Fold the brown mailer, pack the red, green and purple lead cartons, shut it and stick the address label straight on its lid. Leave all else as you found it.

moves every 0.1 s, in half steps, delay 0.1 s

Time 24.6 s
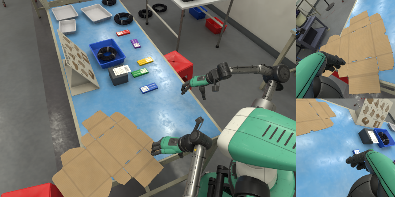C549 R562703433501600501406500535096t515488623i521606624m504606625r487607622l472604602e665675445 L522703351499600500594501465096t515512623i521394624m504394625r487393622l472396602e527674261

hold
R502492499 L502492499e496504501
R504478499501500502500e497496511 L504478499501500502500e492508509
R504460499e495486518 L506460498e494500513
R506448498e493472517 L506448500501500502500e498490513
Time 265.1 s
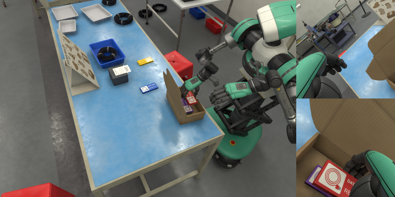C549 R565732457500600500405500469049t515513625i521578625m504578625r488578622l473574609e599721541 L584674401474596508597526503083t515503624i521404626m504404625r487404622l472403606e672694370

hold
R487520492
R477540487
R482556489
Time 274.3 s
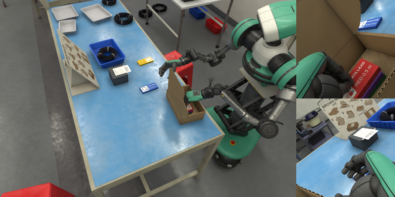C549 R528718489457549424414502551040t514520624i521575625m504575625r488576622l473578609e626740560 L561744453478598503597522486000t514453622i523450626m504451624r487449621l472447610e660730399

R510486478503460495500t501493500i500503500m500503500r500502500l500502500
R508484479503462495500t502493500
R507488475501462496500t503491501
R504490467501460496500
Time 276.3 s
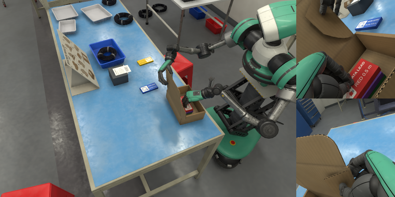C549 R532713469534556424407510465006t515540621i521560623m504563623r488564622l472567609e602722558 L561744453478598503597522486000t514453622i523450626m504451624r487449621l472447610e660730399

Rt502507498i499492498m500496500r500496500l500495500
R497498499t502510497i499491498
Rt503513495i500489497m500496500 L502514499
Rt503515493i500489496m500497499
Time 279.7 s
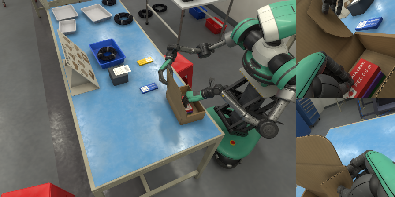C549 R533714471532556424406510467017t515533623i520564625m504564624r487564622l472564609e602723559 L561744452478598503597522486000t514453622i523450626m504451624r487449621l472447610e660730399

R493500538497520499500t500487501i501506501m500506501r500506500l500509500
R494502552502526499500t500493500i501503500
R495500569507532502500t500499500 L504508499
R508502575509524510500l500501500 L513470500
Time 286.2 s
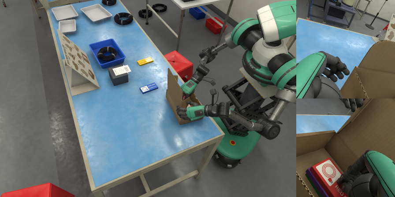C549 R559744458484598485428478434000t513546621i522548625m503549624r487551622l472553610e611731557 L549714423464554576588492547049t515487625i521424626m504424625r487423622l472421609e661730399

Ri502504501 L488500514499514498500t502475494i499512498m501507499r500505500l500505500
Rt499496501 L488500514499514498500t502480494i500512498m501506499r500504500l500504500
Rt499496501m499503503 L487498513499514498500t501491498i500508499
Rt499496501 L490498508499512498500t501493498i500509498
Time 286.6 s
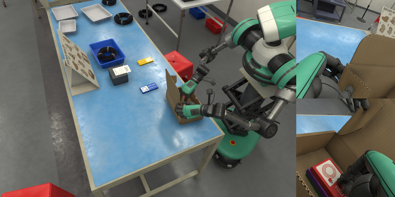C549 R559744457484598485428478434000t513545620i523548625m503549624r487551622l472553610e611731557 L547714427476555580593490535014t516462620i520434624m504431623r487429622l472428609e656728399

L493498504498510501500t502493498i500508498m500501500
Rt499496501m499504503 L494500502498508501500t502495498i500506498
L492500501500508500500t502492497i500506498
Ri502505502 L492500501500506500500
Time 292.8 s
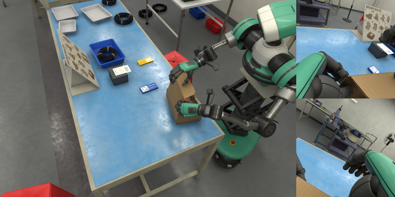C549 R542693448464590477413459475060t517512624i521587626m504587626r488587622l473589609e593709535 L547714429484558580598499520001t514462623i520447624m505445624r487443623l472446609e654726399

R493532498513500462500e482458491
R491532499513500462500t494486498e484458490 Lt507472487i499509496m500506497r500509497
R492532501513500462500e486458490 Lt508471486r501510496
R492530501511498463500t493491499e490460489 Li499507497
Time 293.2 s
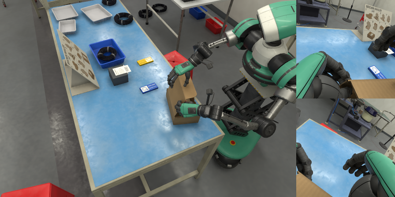C549 R542698448490598484405486473067t518505624i521587626m504587626r488587622l473589609e589700532 L547714429484558580598499520001t512463624i521450623m504444624r487440624l472446609e654727399

R492530501511498463500t493493499e494460487 Lt509471487i500505498
R496528501510500472500t496502501i500497500m500497500r500497500l500498501e495468491 Lt510471487
R503524501505500484500t498505501e496484501 Lt510470486
R504522501t499511501m500495500r500495500l500495500e497498509 Lt511470486
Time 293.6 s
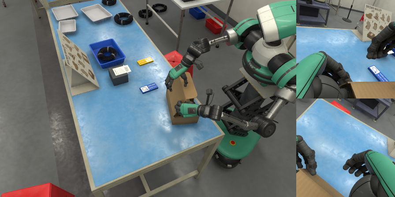C549 R541702448515598492405512473070t516501624i521586626m504586626r488586622l473588609e587690528 L547715429484558580598499520001t511464624i521450623m504444624r488439624l472446609e654727399

R504522501499500498500t500511500i500497500m500496500e498502513
R504524499499500498500t500512500i500497500m500495500r500495500l500496500e499506511 Lt511469485i499504498
R504524499t500511500i500497500m500495500l500497500 Lt512468484
R503524497500500500500t500513500i500496499m500495499r500495500l500495500 L499494496
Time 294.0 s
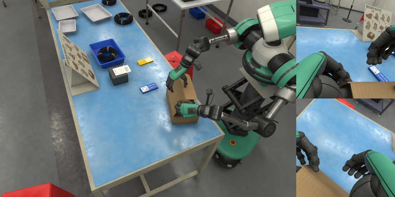C549 R543704448520598492405517473060t515506624i521582626m504581626r488581622l473583609e586689529 L546715429484558580598500520001t512464624i521450623m504444624r488439624l472446609e654727399

R505524496499500498500i500495499m500495499r500496499
R506524498499500498500t501500500i500495500m500495500r500494499l500495500 Lt512469485r500511495
R506524498499500498500i500495500m500496500l500495500 Lt513470485
R511524501497500505500i500495500m500497500r500497500 L505498503499502504500
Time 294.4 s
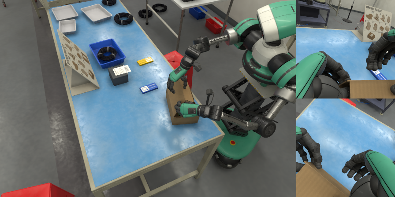C549 R544706447522597492406519473049t514511624i521577625m504575625r488575621l473578609e586690529 L546714429483557580598500520001t512462623i520449623m504443624r487439624l472446609e654727399

R523520505495502518500t500506500i500499500m500501500r500496500l500496500 L517502507495506516500i500507497r501509497
R533516510492502528500t500512500i500499500m500500499 L525506513490508526500t511471486i500509497r501507497
R537512511492500532500m500500499 L528506516488508529500t510472486i500510496
R537516511492500532500t501510500m500499500 L528506516489510531500
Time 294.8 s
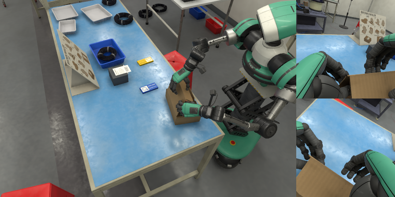C549 R548709448512599489404509473049t514509624i521573625m504573625r488570621l473572609e587695535 L549714429480558579598512517001t515461623i520446624m504444624r486442623l472446609e658729400

R535518510491500530500 L526506517489510531500
R534522508491500530500 L526508517489510531500i499512495m500507497r501503499
R532524508491500530500 L526510517488510529500
R532528508491500530500 L528512514486512528500
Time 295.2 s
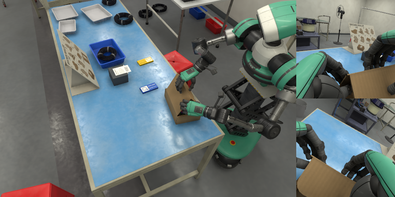C549 R554711450491598483405486473045t512513624i521573625m504572625r488569621l473572609e588701543 L554716432471559575593535508001t516460623i520445625m504444624r487444621l472446609e666734401

R530530509491500530500e510522537 L528512514486512528500
R530530507491500530500 L526514515486512528500
R528528508492500532500 L526514515486512528500
R528530508492500532500 L525516513486510528500
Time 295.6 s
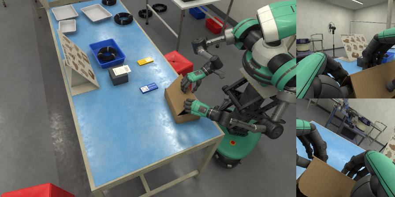C549 R560715452473594478409468474044t512513624i521573625m504572625r488569621l473572609e590706550 L558718433465560572586551499001t516460623i519445625m504445624r487445621l472446609e672738404

R523534507489500531500 L525520511483508526500t507473486i501514494r501502499
R523536505489500531500 L523522512483508526500
R521536506491500530500 L521522512483510526500
R520536504492500532500 L521524512483510526500
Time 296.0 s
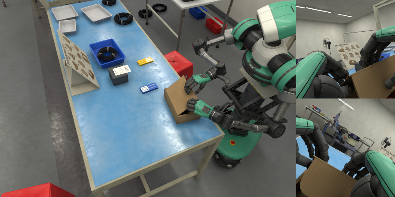C549 R565721453451583471420445477044t512514624i521573625m504572625r488570621l473572609e594711556 L563722435456560567572568486000t518460623i521444625m504446624r488447620l472446609e678741407

R518536505492500532500e516520512 L523524512483508526500t504472486m501504498
R516530503492500526500e511514507 L518520511488506521500
L511510509493504511500
L504506505
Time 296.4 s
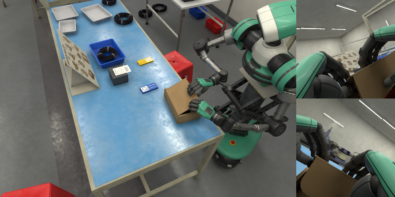C549 R569726454436569467433429480044t512514624i521573625m504572625r488570621l473572609e597715558 L566726436448558563557578476001t518461623i521444624m505446623r488448620l472446609e682743411

hold
hold
R497518505498496507500 L506516511495498512500t502472486
R499532511497492509500 L507528517491494524500t501479491i499511496m500503499
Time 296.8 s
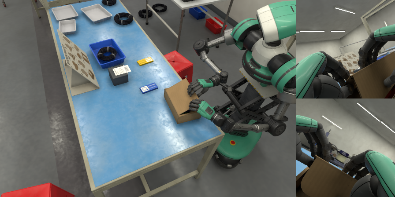C549 R569727454435568467434428481043t512514624i521573625m504572625r488570621l473572609e597716558 L567727436447557563556579475001t518461623i522444624m505446623r488448620l472446609e682744412

R502526512500494500500m500501500r500501500l500502500 L507524515492494520500t500492498i499504499m500501500
R502510506503498489500t503502500i500504500m500504500r500505500l500506500 Lt500501500i500499500m500499500r500499500l500499500
R501502502507500483500t502501500i500505500m500505500r500507500l500509500 Lm500498500r500498500l500498500
R501498502509502482500i500505500m500504500r500506500 Lt500498499i501500500m500499500r500499500l500499500
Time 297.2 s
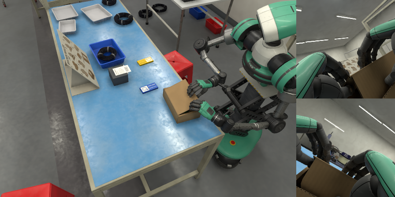C549 R570731456435567464435427478044t513514624i521573625m504574625r488572621l473573609e598716562 L567730438438553558547584473002t518462624i521444625m505446623r488448620l472446609e685746418

R501498504507502483500t502498500i500505500m500506500r500507500l500506500 L501502502t501498499i500501500m500499500
R503498503506502481500t502499500i500503500r500504500e492490496 Lt501500499i500498500m500497500r500497500l500497500
R504498505506502481500t502495500i500505500m500506500r500505500l500504500 Lt499506500i500493500m500492501r500491501l500494500
R503496503509502482500t500498500i500502500m500502500r500502500 L501502497t498503499i500495499m500495501r500493501l500493500
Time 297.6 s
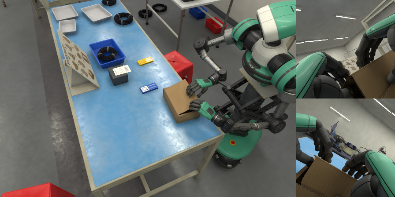C549 R570731457446578469425438475053t515513624i521580625m504581625r488581621l473583609e597715562 L567730438439553558547584473008t518466624i522441625m505444623r488446620l473444609e685746418

R503498503509500482500t499495500i500505500m500503500r500504500l500504500 L506500481t497506499i499491499m499493501r499491501l500492500
R505500503507500483500t499498500r500502500 L512500465t497504500i499496501l500492500
R512518505t499496500i499504500m500503500r500503500l500501500 L515500455t498505500i500497501m499495501r499494501l500492500
R517538507500502500500t500498500l500501500 L516496451t499504501i500498501m500495501r500495500l500493500
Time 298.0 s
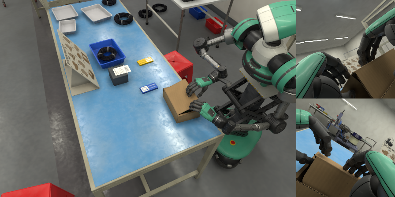C549 R571731458454585474419448473061t515509624i521585625m504586625r488585621l473587609e596714560 L568730436439553558547584473021t516471623i521433624m504437625r488437621l473436609e686746417

R515546506499502504500 L521470443499498498500r500495500
R508540504499500504500i500499500m499498501e508510506 L526444437498496494500m500497500r500497500
R505536503499500504500m499497501e506506506 L530440448493490485500
R505534503i500498500m499496500 L529452467490484476500
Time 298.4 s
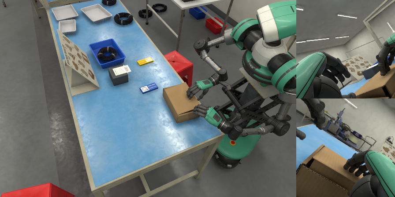C549 R574738459454585474419448473066t515507624i521588625m504589625r488587621l473589609e598717561 L573725423439555557549583473031t514476624i521431626m504431625r487430621l473428609e688744411

R503522501498500501500m500496500 L526466483488482470500
Rt500501500 L523472493488480470500
R500504500500500500500m500495500 L522478497488480470500
Rm500494500 L521480500488480470500
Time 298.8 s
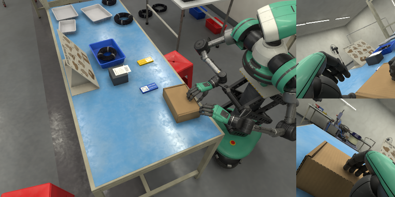C549 R575742459453584473420446473066t515507624i521586625m504589625r488587621l473589609e599718562 L578718417444568546565571473031t514476625i521430626m504430625r487430622l473428609e695737399

Rm500493500 L519480500488480470500
L518480498488480470500
Rm500492499 L518482498488480470500
L518482498488480470500
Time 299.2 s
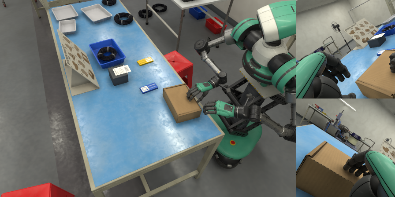C549 R575743459452584474420446474065t515508624i521586625m504589626r488587621l473589609e599718562 L583715416454583532582554479031t514476625i521430626m504430625r487430622l473428609e696730390

Rm501491499 L518482498488480470500
L518482498488480470500
L518482498488480470500
Rm500491499 L516484497489482472500
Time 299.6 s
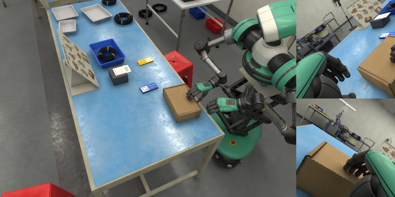C549 R574742459452584474420446474064t515508624i521586625m504588625r488587621l473589609e599718562 L587711415469593518594533489031t514476625i521430626m504430625r487430622l473428609e690721381

Rm500490499 L510490497492488482500
L504496499
hold
Rm500490500
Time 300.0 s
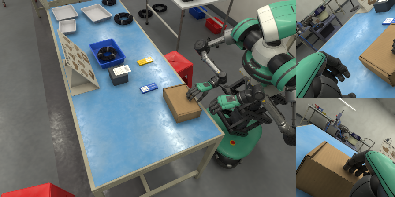C549 R574742459452584474420446474064t515508624i521586625m504588625r488587621l473589609e599718562 L590709414483598509598518498031t514476625i521430626m504430625r487430622l473428609e684715377

Rm500489500
hold
L502498499
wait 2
Rm500489498 L500498500
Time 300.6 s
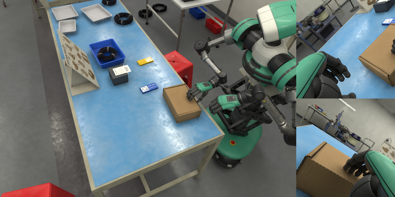C549 R574742459452583473420446474064t515508624i521586625m504587626r488587621l473589609e599718562 L591709414483598509598518497031t514476625i521430626m504430625r487430622l473428609e684715377

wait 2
R509482503 L481528487500498500500
R515458506 L462558474500494500500
R515438506m500498500e488484495 L453574467500492500500
R509440510501500497500t500504500i500497500m500498501r500497500l500498500e485480499 L456568468500492500500
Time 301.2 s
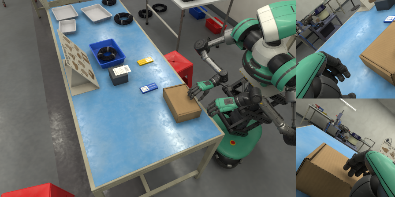C549 R576740459453584474420446473059t515508624i521586625m504578624r488587621l473589609e599717562 L588712413483598509598517498031t514476625i521430626m504430625r487430622l473428609e685717378

R481456533504496492500t500509500i500492500m500496501r500491500l500492500e491468537 L472542480
R448476561506494487500t500513500i500488500m500496501r500488500l500489500e503454579 L489518493
R430486577506492485500t500512500i500488500m500496500r500488500l500489500e513444599 L498500501498498501500
R429486578507492483500t500502500i500499500m500499500r500492500l500492500e519440597
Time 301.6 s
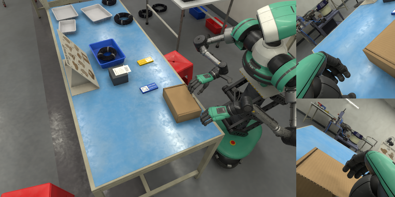C549 R573730466457587475418451470046t515516624i521579625m504574625r488579622l473581609e597711569 L581724407483598509599517502031t514476625i521430626m504430625r487430622l473428609e685720380

R429488578507492483500t500510498i500495499m500494499r500495500e522440587
R428486576508492485500t500501500i500497500m500498500e527440575
R428490576508492485500t500502500
R428486576508492485500t500507499i500496500m500498500
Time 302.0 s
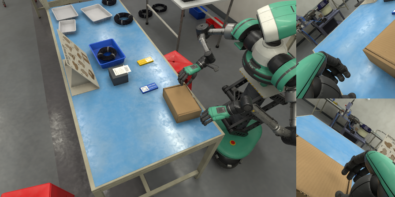C549 R558728482469593478415463463030t515525623i521571625m504569625r488571622l473573609e602699588 L581724407483598508598517503031t514476625i521430626m504430625r487430622l473428609e685720380

R429488578507492483500t500500501i500499500m500500501
R429484578507492483500t500505499i500496499m500498499
R428486576507492483500t500496501i500501500m500501500
R432488570506494485500m500501500
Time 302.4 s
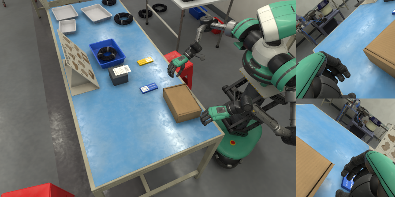C549 R544725498482597482414475456027t515526624i521569625m504569625r488571621l473573609e607690597 L581723407483598508598517503031t514476625i521430626m504430625r487430622l473428609e685720380

R458492545503496491500
R487498517
L502500499
R502500499
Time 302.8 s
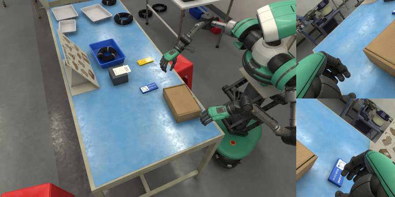C549 R535724508490598484414483452030t515524624i521570625m504570625r488571621l473573609e608687598 L581724408483598508598517503031t514476625i521430626m504430625r487430622l473428609e685720380

B500499500
B501492503
B503478509
B506463516
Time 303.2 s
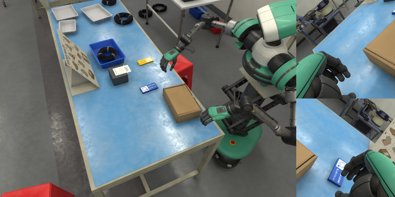C549 R535724508489598484414483452030t515524624i521570625m504570625r488571621l473573609e608687599 L581724408483598508598517503031t514476625i521430626m504430625r487430622l473428609e685720381

B508452520
B509445523
B509442524
B508445523
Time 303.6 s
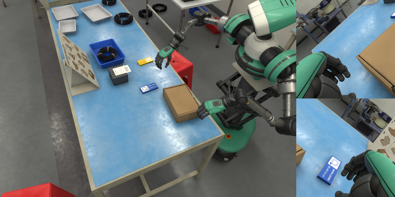C549 R526724517490598483416483448030t515524624i521570625m504570625r488571621l473573609e594687611 L577724419482598507598517509031t514476625i521430626m504430625r487430622l473428609e683720398

B507454519
B505466514
B503481508
hold
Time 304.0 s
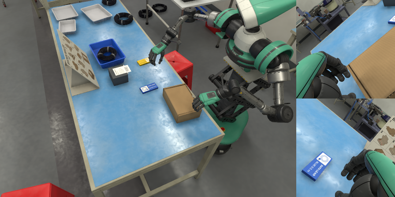C549 R516724526491598482419483443030t515524624i521570625m504570625r488571621l473573609e579687623 L573723431482598506598517514031t514476625i521430626m504430625r487430622l473428609e680720415

hold
hold
hold
hold
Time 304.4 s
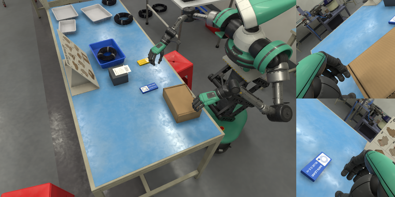C549 R516724526491598483420483443030t515524624i521570625m504570625r488571621l473573609e578687624 L573724431482598506597517515031t514476625i521430626m504430625r487430622l473428609e680720417

hold
hold
hold
hold
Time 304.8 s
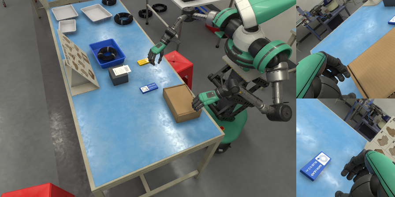C549 R516724526491598483420483443030t515524624i521570625m504570625r488571621l473573609e578687624 L573724432482598506597517515031t514476625i521430626m504430625r487430622l473428609e679720417

hold
R480500511495506512500
R463500521491512524500
R454502527488514529500
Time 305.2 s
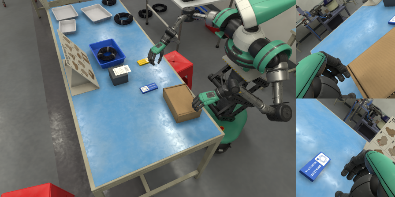C549 R514724527488598482419480444031t515524624i521570625m504570625r488571622l473573609e578687625 L573724431482598506597517515031t514476625i521430626m504430625r487430622l473428609e680720417

R454502526488514529500
R452504526488514529500
R454504526489514531500
R454504526489514531500
